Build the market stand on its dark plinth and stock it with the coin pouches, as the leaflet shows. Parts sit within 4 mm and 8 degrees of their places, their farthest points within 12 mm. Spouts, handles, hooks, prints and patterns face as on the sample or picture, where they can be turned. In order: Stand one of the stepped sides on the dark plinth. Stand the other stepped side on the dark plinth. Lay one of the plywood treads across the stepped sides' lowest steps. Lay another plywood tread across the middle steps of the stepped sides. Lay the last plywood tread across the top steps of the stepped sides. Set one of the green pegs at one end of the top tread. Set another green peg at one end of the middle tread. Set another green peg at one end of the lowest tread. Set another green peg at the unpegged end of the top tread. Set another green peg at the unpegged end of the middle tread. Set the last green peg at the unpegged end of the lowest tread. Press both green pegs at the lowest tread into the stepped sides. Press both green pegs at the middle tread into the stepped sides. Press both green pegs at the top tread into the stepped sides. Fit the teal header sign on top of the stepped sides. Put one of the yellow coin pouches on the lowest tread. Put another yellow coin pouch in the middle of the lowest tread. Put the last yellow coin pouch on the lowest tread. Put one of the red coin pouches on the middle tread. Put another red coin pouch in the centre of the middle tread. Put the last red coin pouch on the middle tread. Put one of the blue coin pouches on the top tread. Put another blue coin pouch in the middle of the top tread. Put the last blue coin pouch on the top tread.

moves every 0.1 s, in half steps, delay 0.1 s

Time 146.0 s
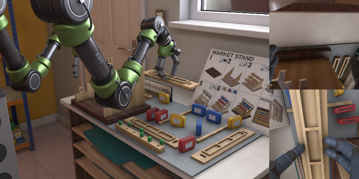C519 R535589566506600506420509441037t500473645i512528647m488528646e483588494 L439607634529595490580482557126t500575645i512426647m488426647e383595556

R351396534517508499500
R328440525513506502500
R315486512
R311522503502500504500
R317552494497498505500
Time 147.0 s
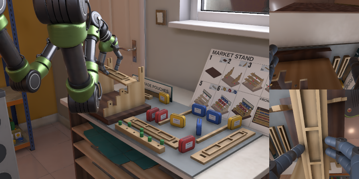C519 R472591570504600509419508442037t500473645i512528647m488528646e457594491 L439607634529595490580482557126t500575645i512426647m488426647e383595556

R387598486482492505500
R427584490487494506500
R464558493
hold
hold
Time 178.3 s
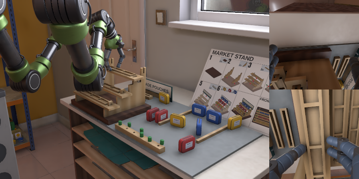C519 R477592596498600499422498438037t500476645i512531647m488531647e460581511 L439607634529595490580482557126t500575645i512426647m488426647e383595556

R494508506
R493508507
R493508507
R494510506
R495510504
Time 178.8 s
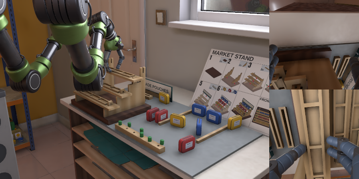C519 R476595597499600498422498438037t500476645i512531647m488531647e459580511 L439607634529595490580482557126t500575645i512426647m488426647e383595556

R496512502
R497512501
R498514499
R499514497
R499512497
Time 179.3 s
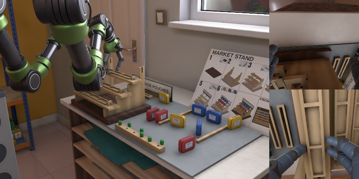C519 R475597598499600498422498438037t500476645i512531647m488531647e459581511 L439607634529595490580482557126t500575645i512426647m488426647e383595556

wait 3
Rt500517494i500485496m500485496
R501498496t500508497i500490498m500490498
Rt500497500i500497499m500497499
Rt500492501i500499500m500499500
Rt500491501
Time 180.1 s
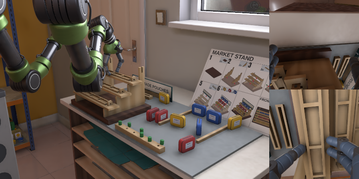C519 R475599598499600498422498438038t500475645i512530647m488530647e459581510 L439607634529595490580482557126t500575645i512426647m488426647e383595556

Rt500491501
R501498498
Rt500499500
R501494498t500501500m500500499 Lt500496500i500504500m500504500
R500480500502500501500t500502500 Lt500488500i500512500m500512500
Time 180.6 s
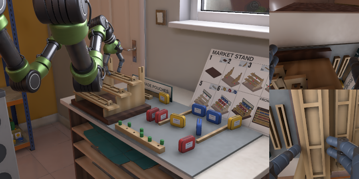C519 R475598598499600498422498438047t500467646i512531647m488531647e459581510 L439607634529595490580482557126t500574646i512427647m488427647e383595556

R503464502504506505500 L499496494t500488500i500512500m500512500
R518458502510526521500 L497490476502506501500t500489500i500511500m500511500
R538464496516552537500m500500501 L496482452506512502500t500489500i500511500m500511500
R562478490522576553500 L498462415513514502500t500489500i500511500m500511500
R579488482528592564500 L504442381521510502500t500489500i500511500m500511500
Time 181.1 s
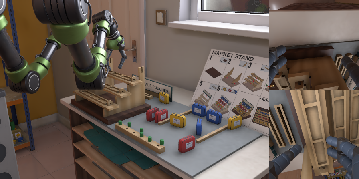C519 R479592599484598508411489455045t500468646i512530647m488531647e464579512 L438605628528596491583481553094t500556646i512445647m488445647e383597553

R591494478530600568500 L517428358525506502500t500489500i500511500m500511500
R599496474531604569500 L531426343527506503500t500489500i500511500m500511500
R605494471530608568500 L546436339526510505500t500489500i500511500m500511500
R612494468530610568500 L558448339524518507500t500489500i500512500m500512500
R619494461528610566500 L570462340523526508500t500488500i500512500m500512500
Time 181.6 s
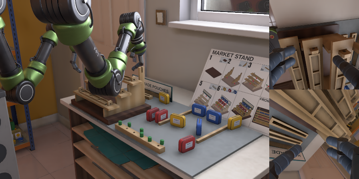C519 R498591595461579548415450513045t500468646i512530647m488530647e477584503 L444592600525597507586474544062t500540646i512461647m488461647e381602535

R623494452528610566500 L577474343522534510500t500488500i500512500m500512500
R628494440526612565500 L585488343520542513500t500488500i500512500m500512500
R631494428526612565500 L590500346518550517500t500487500i500513500m500513500
R634496416526612565500 L593512348516558520500t500496499i500503499m500503499
R632500405527610568500 L595522352515564522500t500486496i500510497m500510497
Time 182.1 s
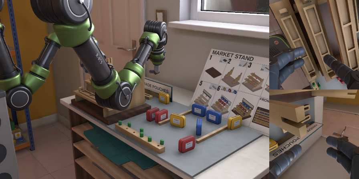C519 R520590586480554581464419545045t500468646i512530647m488530647e483590490 L459590573520597514596478518030t500524646i512477647m488477647e382603528

R631504392527608568500 L596532355513570523500t500497499i500502499m500502499
R624510381526606570500 L596542357512576525500t500488496i500510498m500510498
R616514371526604570500 L596554362510582525500t500501501i500500501m500500501
R608518365528600571500 L594564365508588524500t500496499i500503500m500503500
R598522359528598571500 L592578371505594522500t500488496i500509497m500509497
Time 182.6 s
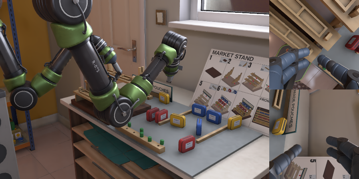C519 R549591562527538588541412525045t500468646i512530647m488530647e482597470 L480598542510598516593497463016t500516644i512483646m488483646e394601525

R590526353529594572500 L586588380503598521500t500500501i500501500m500501500
R580528346531592573500 L579598394501598520500t500506503i500498502m500498502
R570532343533590574500 L566602411499594516500i500494503m500494503
R561534339535588578500 L545592439498576511500
R553536339538586580500 L527576463497554505500
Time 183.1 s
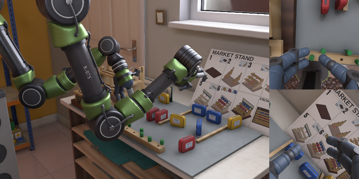C519 R565596535556542572576440476045t500468646i512530647m488530647e477601460 L494615523506599515557509418017t500518645i512483647m488483647e403598522

R547534337542584582500 L511550483498530503500t500501500
R543530337547580586500
R539526339550576588500
R536520344554572588500
R526512355555564587500
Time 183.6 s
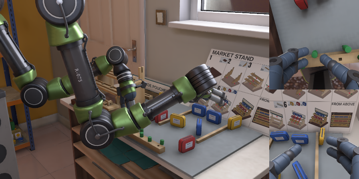C519 R575604499560560553562507422045t500468646i512530647m488530647e472602450 L496623520506599512541509409020t500519646i512482647m488482647e405597522

R515504371554556581500
R501498397544542567500
R490494429534528551500
R487494458521516530500
hold
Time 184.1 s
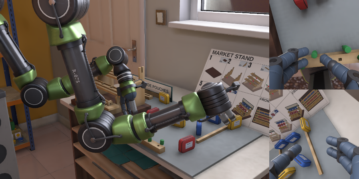C519 R576604480547568557526551418045t500468646i512530647m488530647e473602447 L496623520506599512541509409020t500519646i512482647m488482647e405597522

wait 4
R497498501500500500500
L498498499
hold
hold
Lt500498500i500486500m500502500
Li500478503
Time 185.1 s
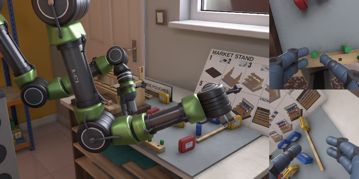C519 R576604479546568557523553418045t500468646i512530647m488530647e473602446 L496623520506599512541509409020t500519646i512482647m488482647e405597522

Li500478503
L497498501i500478501
Li500478499
Li500478498
Li500478496
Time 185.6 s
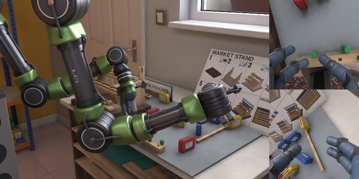C519 R576604479546568557523553418045t500468646i512530647m488530647e473602446 L496623520506599512541509409033t500517646i512450649m488484647e405597522

Li500478494
Li500478493
Li500479491
Li500483492
Li500486493
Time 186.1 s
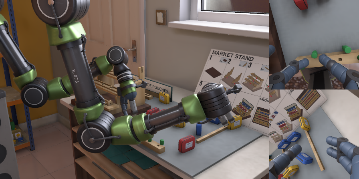C519 R576604479546568557523553418045t500468646i512530647m488530647e473602446 L496623520506599512541509409048t500517646i512421642m488484647e405597522

hold
Li500492496
Li500493496
L497506501i500493496
L497516501i500493495
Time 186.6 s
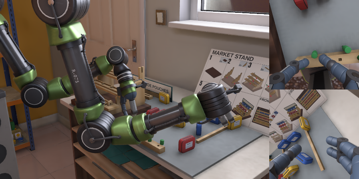C519 R576604479546568557523553418045t500468646i512530647m488530647e473602446 L496623520506599512541509409057t500517646i512403633m488484647e405597522

L497524501498502499500i500495496
L497528501
L497528501
L497528501501500498500
L497520501
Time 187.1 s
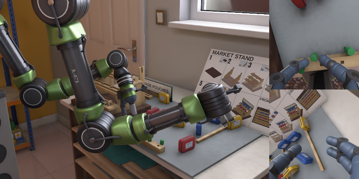C519 R576604479546568557523553418045t500468646i512530647m488530647e473602446 L496628520506599512540508409060t500517646i512397628m488484647e404598522

hold
hold
hold
hold
Lt500495500m500510499
Lm500512498
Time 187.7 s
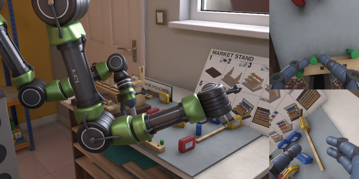C519 R576604479546568557523553418045t500468646i512530647m488530647e473602446 L496630520507599512541509409060t500517646i512397628m488484647e403598522

hold
Lt500496500m500510496
Lt500494499m500514494
Lt500491498m500518491
Lt500489496m500519490
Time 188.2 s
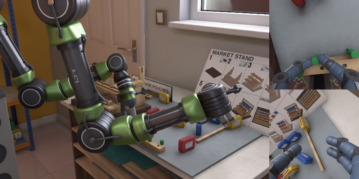C519 R576604479546568557523553418045t500468646i512530647m488530647e473602446 L496630520507599512541509409054t500515647i512397628m488492646e403598522

Lt500487494m500519490
Lt500484492m500519490
hold
hold
hold
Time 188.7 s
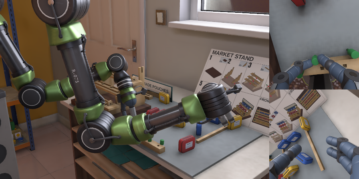C519 R576604479546568557523553418045t500468646i512530647m488530647e473602446 L496630520507599512541509409052t500514646i512397628m488492646e403598522

L498482499
L498468499
L496456495497498501500
L485450490493492503500
L457436479484478506500
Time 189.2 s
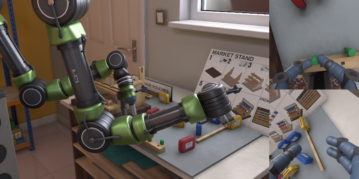C519 R576604479546568557523553418045t500468646i512530647m488530647e473602446 L496626520506599512541508409052t500513645i512397628m488491646e404597522

L424420474471462507500
L391408495453444510500
L370404527440430511500
L366414572430424509500
L372426610425424505500
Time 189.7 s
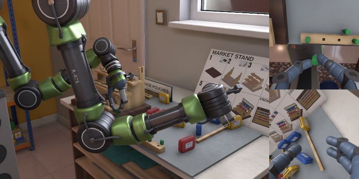C519 R576604479546568557523553418045t500468646i512530647m488530647e473602446 L482612518501600492563493423052t500513645i512397628m488491646e396600524

L389444640424430503500
L404454657429436499500
L419466670436444496500
L429474676440450494500
L438480682445454493500
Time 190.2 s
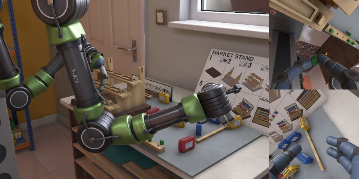C519 R576604479546568557523553418045t500468646i512530647m488530647e473602446 L461599546516582445590465475052t500513645i512397628m488491646e381602530

L446484684451458491500
L452486686453462491500
L458488688458466491500
L462490688461468491500
L468492690463472490500
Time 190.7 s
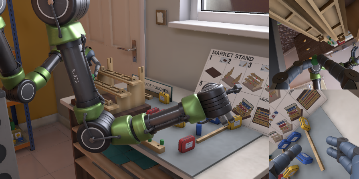C519 R576604479546568557523553418045t500468646i512530647m488530647e473602446 L452596581537559428590458512052t500513645i512397628m488491646e382599547

L476494690467474492500
L482498687468476494500
L494502673474478495500
L505510649478480497500
L519520594484486499500
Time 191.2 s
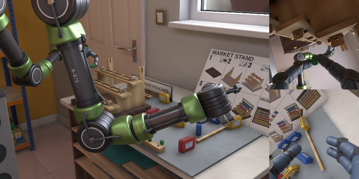C519 R576604480546568557523553418045t500468646i512530647m488530647e473602446 L449595616552540424584460536052t500513645i512397628m488491646e384587571

L525528543489490498500
L522524507
L512514496498496499500
hold
hold
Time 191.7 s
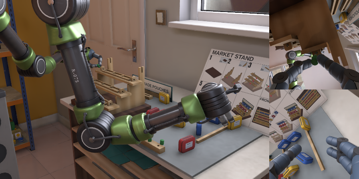C519 R576604479546568557523553418045t500468646i512530647m488530647e473602446 L453599624556534425582461543052t500513645i512397628m488491646e385584575

L500500500
hold
hold
L502498494502496501500
L504498491502494501500
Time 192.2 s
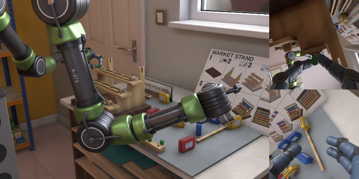C519 R576604479546568557523553418045t500468646i512530647m488530647e473602446 L453599624556535425581461543052t500513645i512397628m488491646e385584575

L509498487502494501500
L511500483
L512500482
L512502482
L512500482
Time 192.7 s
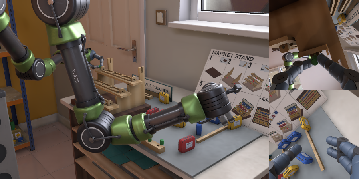C519 R576604479546568557523553418045t500468646i512530647m488530647e473602446 L456599622558536427580462545052t500513645i512397628m488491646e385587571

L512498482
L511498483
L509498487
L498500499t500499501m500508497
L488500511m500513495
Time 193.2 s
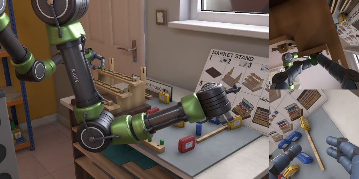C519 R575604480546568557524553418045t500468646i512530647m488530647e473602446 L457599620558535427580461545052t500513645i512397628m488491646e385588570

L486500515t500499502m500517492
Lt500495500m500519490
Lt500491498m500519490
Lt500487495m500519490
hold
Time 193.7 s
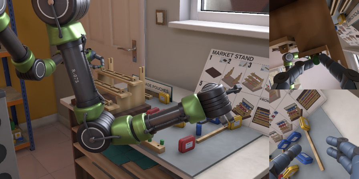C519 R576604479546568557523553418045t500468646i512530647m488530647e473602446 L456600622558535427580462545054t500517648i512397628m488494645e385587571

hold
Lt500493496m500503499
Lt500506498m500488501
Lt500510498m500490499
Lt500515499m500491498
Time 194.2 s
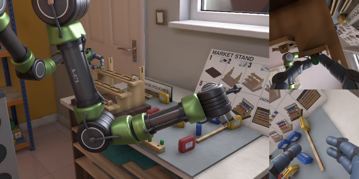C519 R576604479546568557523553418045t500468646i512530647m488530647e473602446 L455599622558536427580462545061t500520646i512397628m488487646e385587571

Lt500507501m500493500
Lt500497501m500497502
Lt500491500m500500502
Lt500491499m500502501
hold
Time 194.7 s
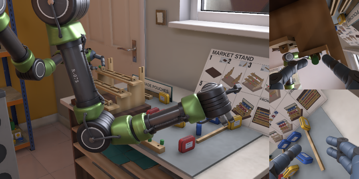C519 R576604479546568557523553418045t500468646i512530647m488530647e473602446 L455600622558535427580462545065t500522646i512397628m488482646e385587571

hold
hold
L483498518t500499500
L471492533
L465472527509504501500
L474452500519512503500
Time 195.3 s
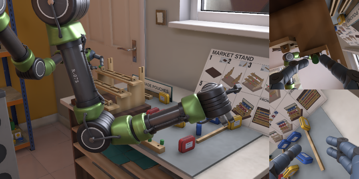C519 R576604479546568557523553418045t500468646i512530647m488530647e473602446 L453599625558535427580461545060t500518645i512397628m488483646e384584574

L497440446533522508500
L524436394544530510500
L549452353551534510500
L565470332556536510500
L575492324556538510500
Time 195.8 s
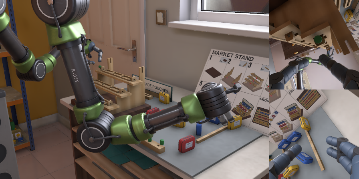C519 R575604480546568557523553418045t500468646i512530647m488530647e473602446 L454590614546554429587458525060t500517645i512397628m488483646e387588569

L579508325554538509500
L580522328551536510500
L582530329551536510500
L581538330549534509500
L582544331549534509500
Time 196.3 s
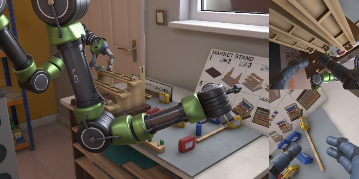C519 R576604479546568557523553418045t500468646i512530647m488530647e473602446 L471593577523582448592463483060t500517645i512397628m488483646e395596548

L581550333548534508500
L582554336548534508500
L583560337548534508500
L582562339546532506500
L582564339546532506500
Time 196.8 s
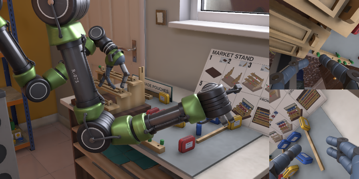C519 R576604479546568557523553418045t500468646i512530647m488530647e473602446 L487604545508596474586480453060t500517645i512397628m488483646e401597533

L581566340544530505500
L582566343544530505500
L576566351542530506500
L561560378536526504500
L542552410528520504500
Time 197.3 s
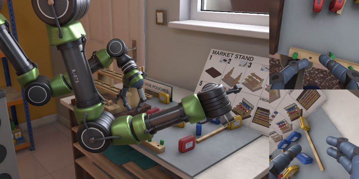C519 R576604479546568557523553418045t500468646i512530647m488530647e473602446 L503618515501600503574501433060t500517645i512397628m488483646e411594520

L525534447
L509518475
L503506492503502499500
hold
hold
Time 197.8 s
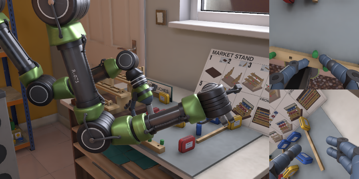C519 R576604479546568557523553418045t500468646i512530647m488530647e473602446 L508623507500599513569510429060t500517645i512397628m488483646e414593517

hold
L498508499
L497516501
L497524501
L497528501
L498528499
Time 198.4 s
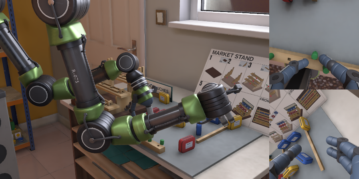C519 R576604479546568557523553418045t500468646i512530647m488530647e473602446 L508626507500599513569510429060t500517645i512397628m488483646e413594517

L498526499
L498518499
hold
hold
hold
